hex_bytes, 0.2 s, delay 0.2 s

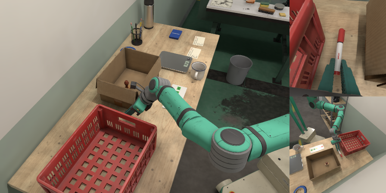R -94 882 717, -56 82 13, 37 10 92, 15. Camera 953, 0 72 69, 100 0 0

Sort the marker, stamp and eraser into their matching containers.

9537B35FE8457EF758FFF
